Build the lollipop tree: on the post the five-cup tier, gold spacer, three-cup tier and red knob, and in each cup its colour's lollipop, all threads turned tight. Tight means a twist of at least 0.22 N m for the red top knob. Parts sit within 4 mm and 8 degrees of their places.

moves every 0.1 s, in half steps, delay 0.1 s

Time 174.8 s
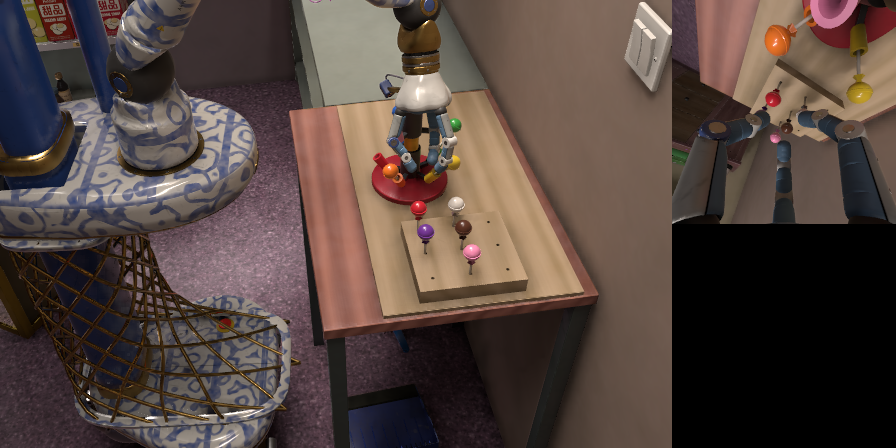C544 R534692485507592461599499516038t500473647i523513647m477514647e461591500

R480548480496490498500
R491532487
R499516494
R502506498e505506490
hold
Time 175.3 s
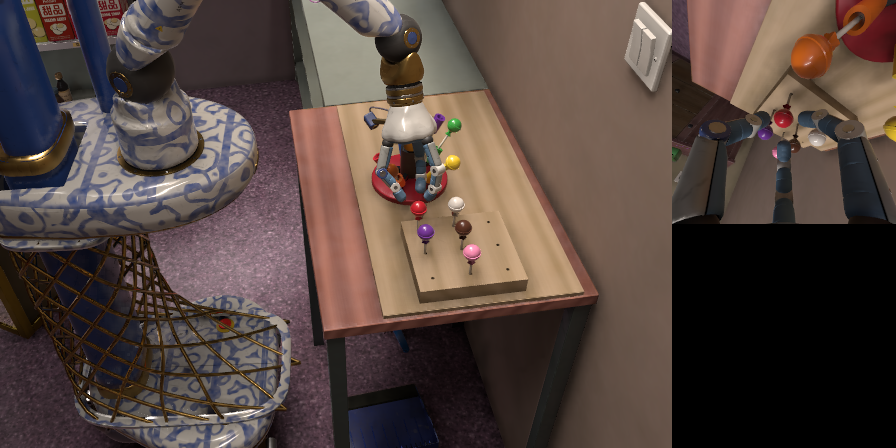C544 R530701482511591460598498522038t500473647i523513647m477514647e462592499

hold
hold
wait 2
R502506496
R503512492
R505522486
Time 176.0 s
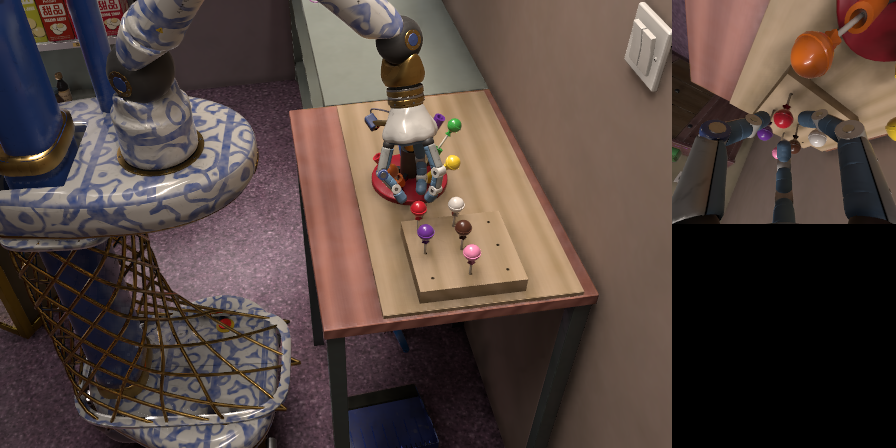C544 R531703481511591460598498522038t500473647i523513647m477514647e463593497

R505530484t500503500i498499500m503498500
R503526486t500505500i496498500m505497500
R501518492t500505500i496497500
R502506496t500505500i496497500m505497500
Rt500505500i496497500m505497500
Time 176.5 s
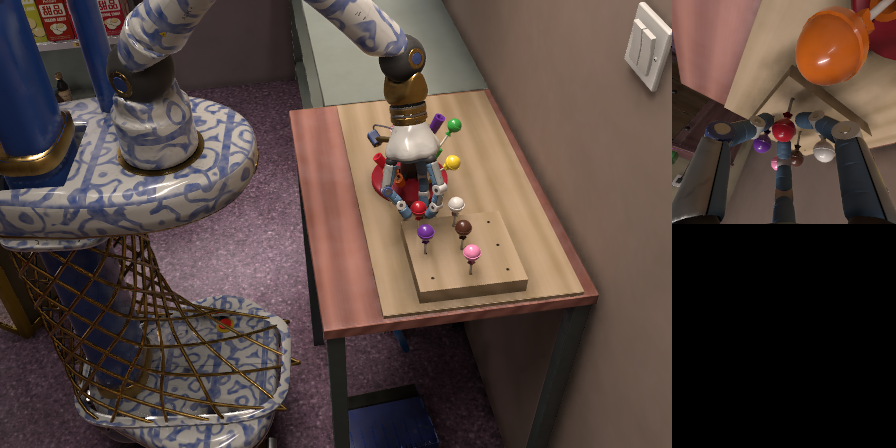C544 R531708478511591460598498522028t500478647i520511647m481511647e466595496

R500500498t500505500i495498500m505497500
Rt500501500i499500500m505497500
Rt500504498i495497497m505497497
Rt500507497i491494496m509495495
R500498500t500507497i491495496
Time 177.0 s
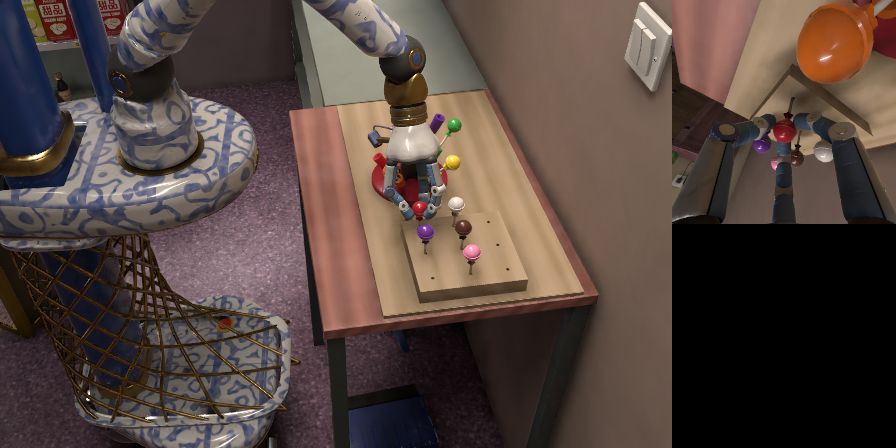C544 R532708478511591460598498522022t500481647i518510647m485509647e466595495

R500490500m507496496
R500482500
R496466502i492495496
R490454505500504498500
R477452510501510494500
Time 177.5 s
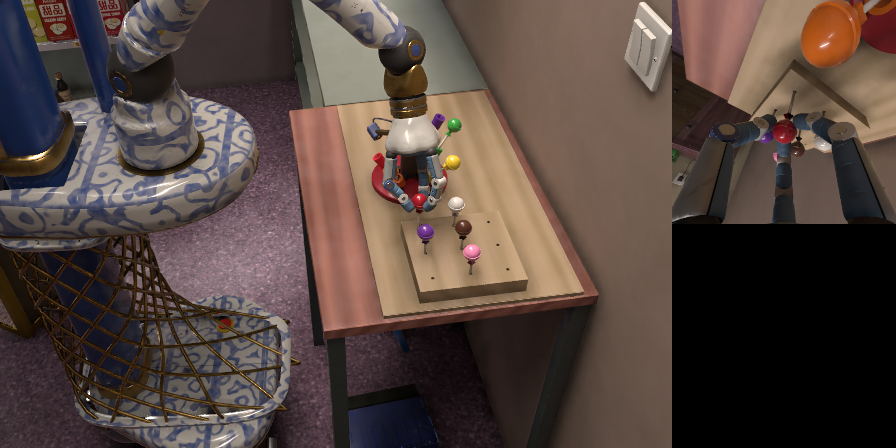C544 R531703478511591460598498522021t500482647i517510647m485509646e464593496

R461458517503514490500
R442472525503522484500
R430484530504528482500
R423490533506530479500
R423492535506530477500t500508497i491494496m509495496
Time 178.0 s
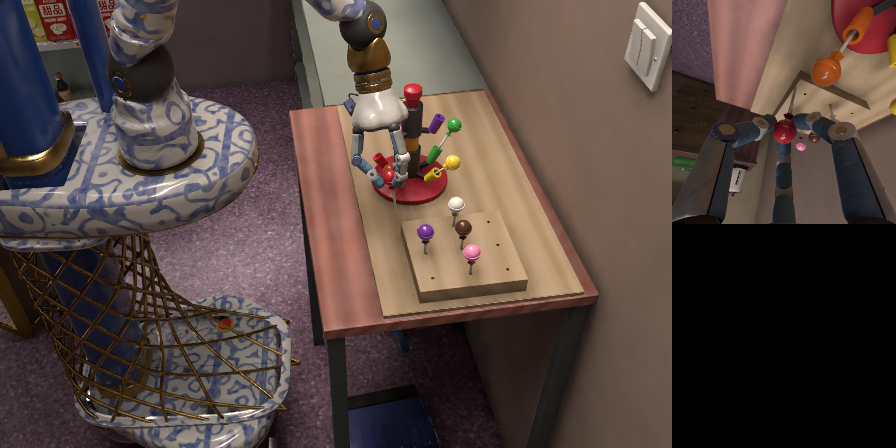C544 R515694484517590460598482500021t500482647i517510646m485509646e446582506

R429494540506530477500t500509496i490493495m510495495
R440494547506532479500i489493495m511494495
R459494560506532479500
R474492570506532477500m510494495
R487492579506530477500
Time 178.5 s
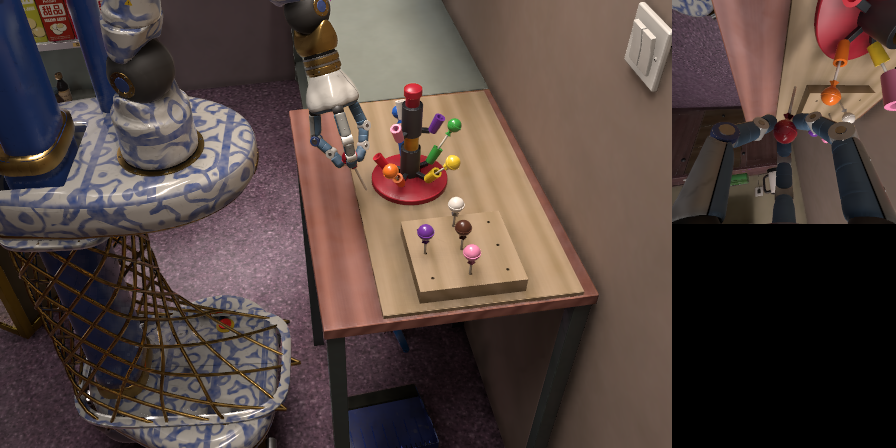C544 R501692498524588458588462471021t500482647i518510646m485509646e432577517

R493494585506530479500
R497496585506530479500
R499498578506528479500
R501504562505522484500
R502510544503516488500
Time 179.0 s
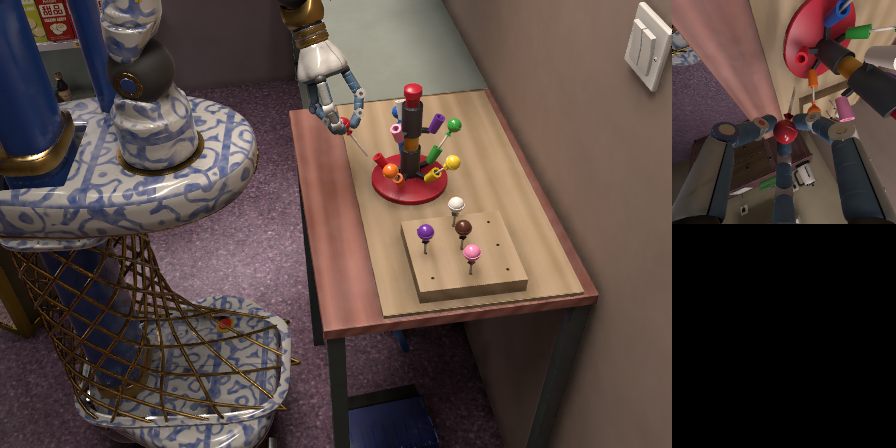C544 R500691518530584455571449451021t500482647i517510646m485509646e433577520

R504512526503510494500t500507496i491494495m508495496
R503510512t500506497i493495496m507496497
R502506502
hold
R500500500
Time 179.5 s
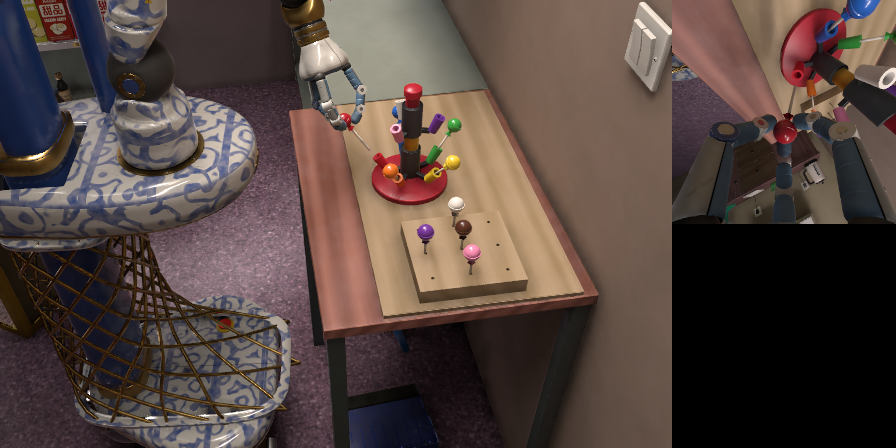C544 R501694522530584455565447446021t500482646i518510646m485509646e438578521

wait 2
R502502502e511502493
R506506503498502500500e521506492
R511512507
R513516511498502500500
R514516505
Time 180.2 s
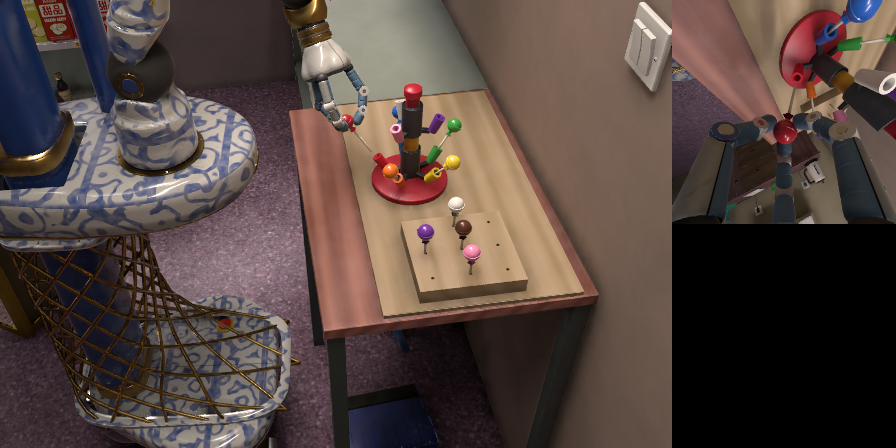C544 R502695523530584454565447445021t500482646i518510646m485509646e442580520

R514518501
R514520499
R514522497
R516522497
R516520497
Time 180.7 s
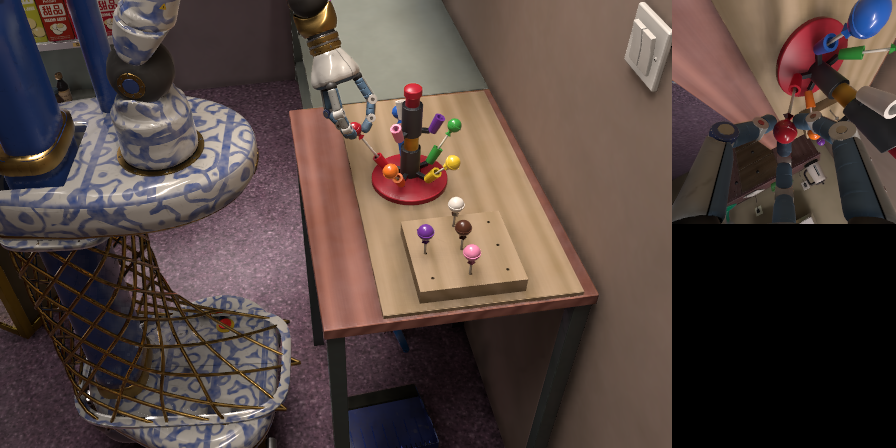C544 R506700524529583453565447445021t500482646i518510646m485509646e451583520

R512516499
R506510499
R502504500
hold
hold
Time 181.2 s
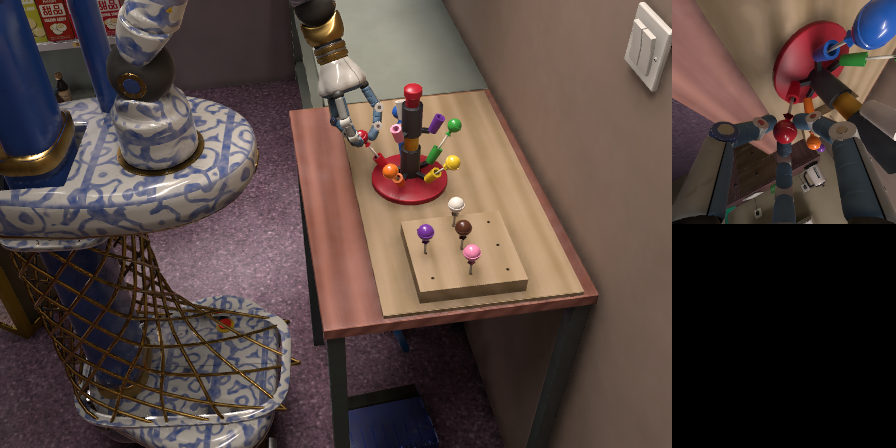C544 R508704524530583453565447445021t500482646i518510646m485509646e456585520

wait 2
R500498500t500503499i496497499m503498499
Rt500501500i499500500m501500500
Rt500499500i501500500m499500500
Rt500498500i501501500m499501500
Rt500498499i502501499m498501499
Rt500497499i502501499m498501499
Rt500494500i505503500m494504500
R498496502i503502500
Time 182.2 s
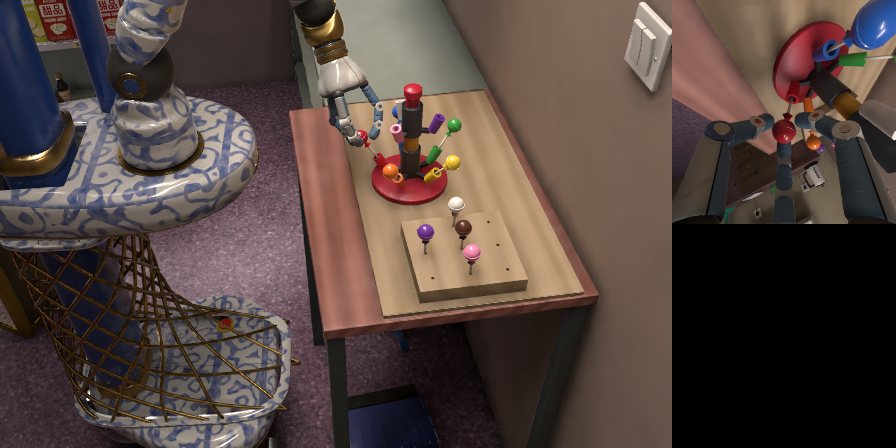C544 R508704524530583454565447445028t500478646i521511646m482510646e456585520

R497490506
R493480511i500501500m498501500
R489468517
R485460511m499500500
R484462497502500500500
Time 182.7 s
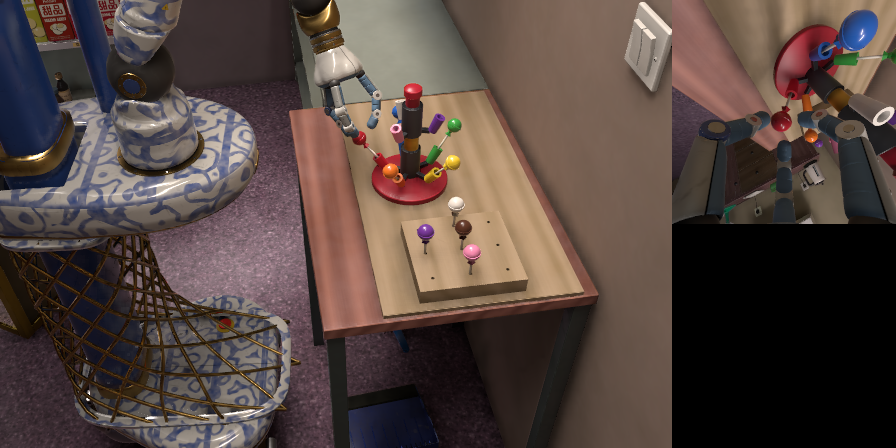C544 R506698526530583454565446446037t500473646i523513646m477514646e452583520

R485470471506502499500
R491482441510502499500
R499494416514500501500
R508500405516500501500
R520502404514502499500
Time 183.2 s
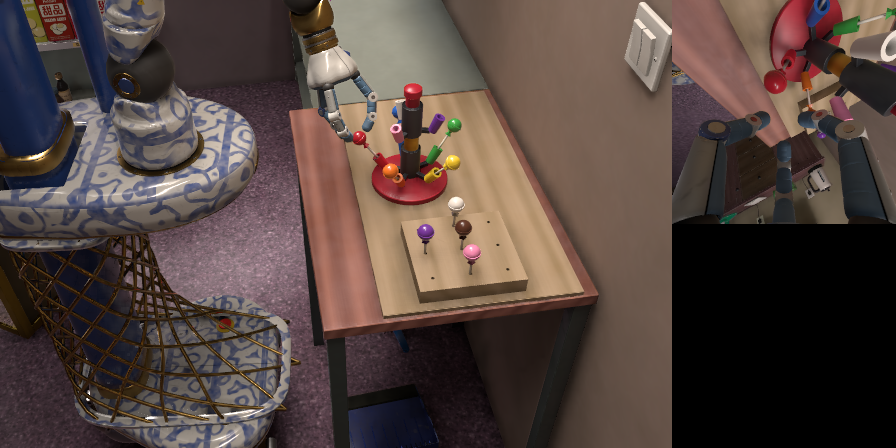C544 R504694513529587461564452441037t500473646i523514646m477513646e437578518

R532502405514502499500
R542504406514500499500
R548502406514500499500
R548502408514500499500e529516437
R550504409514500499500
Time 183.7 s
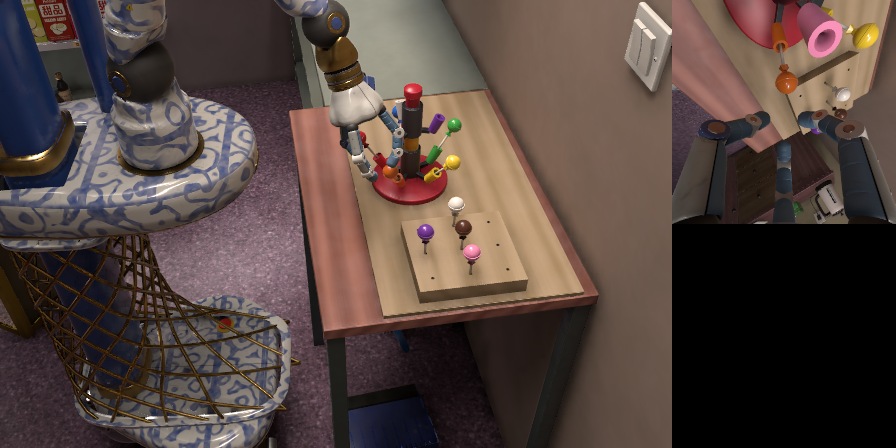C544 R515695488529592473564461434037t500473646i523514646m477513646e438579510

R549506412514500499500
R547508418512500499500
R542514430510500497500
R534520447508500497500
R523522466
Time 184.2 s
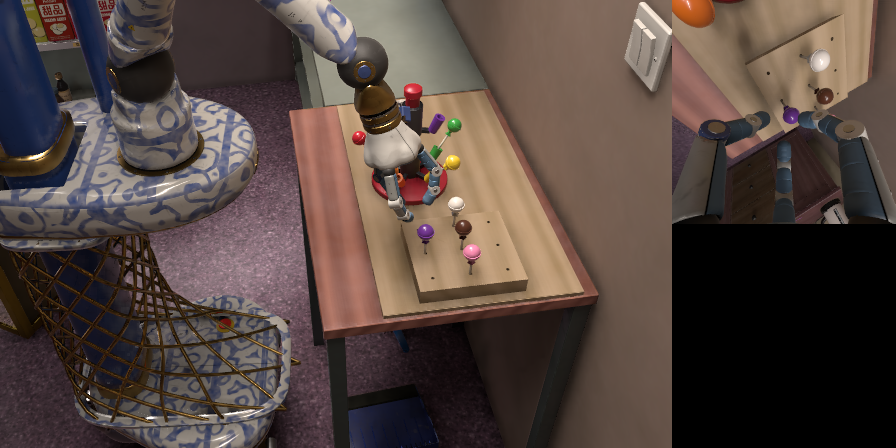C544 R528698467529594485563469429037t500473646i523514646m477513646e446586490

R513518485
R506512496500500500500
R502504500
hold
hold
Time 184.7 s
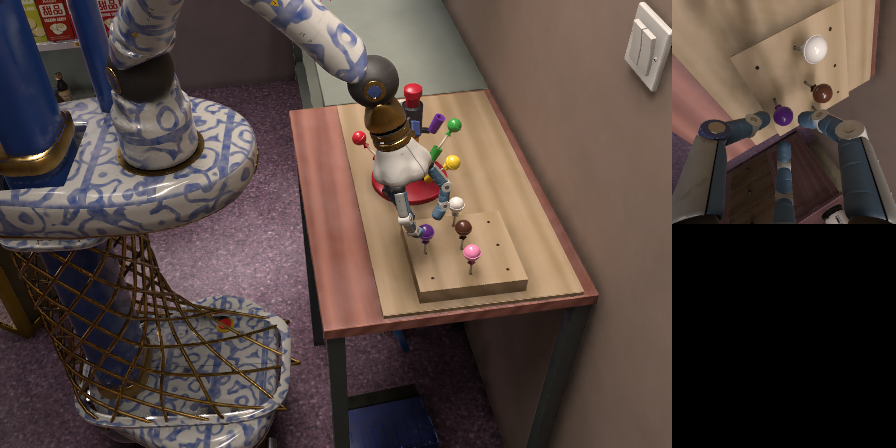C544 R530701464529595486563470429037t500473646i523514646m477513646e450590485

hold
hold
R502506500
R504514500
R508524499
R508530497t500503500i499499500m502499500
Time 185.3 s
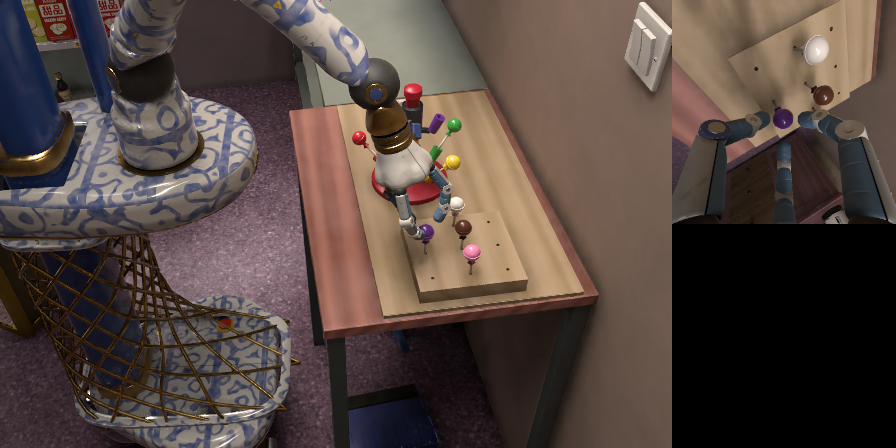C544 R531703464529595486563470429037t500473646i523514646m477513646e451591484

R508526497t500505500i497498500m504498500
R506518497
Rt500505500i497498500m504498500
Rt500505500i497498500m504497500
Rt500505500i497498500m504497500
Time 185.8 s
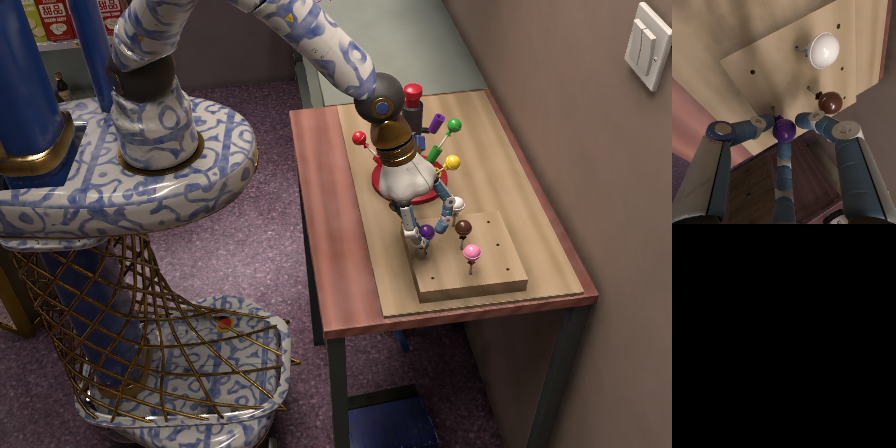C544 R532708464529595486563470429027t500480647i520511646m481511647e455594483

Rt500499500i496498500m504497500
Rt500499500i501500500m502499500
Rt500505498i496498498m504498498
Rt500509497i492495496m508496496
R500492500
